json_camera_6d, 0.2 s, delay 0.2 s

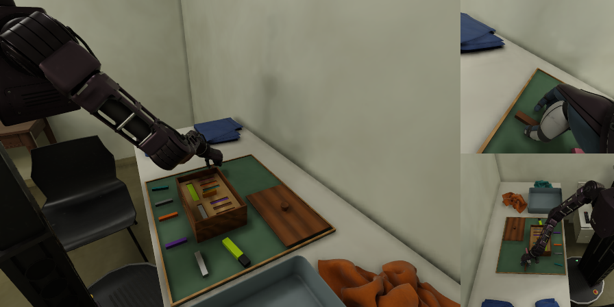R -72 52 999, -7 73 68, 93 -20 31, 18, tips 13 18 105, 13 61 106, 5 36 63, -8 34 56, -18 33 50. Base. Camera 573, -3 -87 -49
{"arm": {"position": [-0.072, 0.052, 0.999], "rotation": [-0.364, -0.655, 0.662, 0.929, -0.204, 0.309], "gripper": 0.018, "thumb": [0.013, 0.018, 0.105], "index": [0.013, 0.061, 0.106], "middle": [0.005, 0.036, 0.063], "ring": [-0.008, 0.034, 0.056], "little": [-0.018, 0.033, 0.050]}, "base": [0.000, 0.000, 0.000]}

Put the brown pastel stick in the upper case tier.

{"arm": {"position": [-0.070, 0.067, 1.008], "rotation": [-0.363, -0.662, 0.656, 0.929, -0.202, 0.310], "gripper": 0.003, "thumb": [0.013, 0.028, 0.105], "index": [0.013, 0.050, 0.106], "middle": [0.005, 0.037, 0.062], "ring": [-0.008, 0.034, 0.056], "little": [-0.018, 0.033, 0.050]}, "base": [0.000, 0.000, 0.000]}
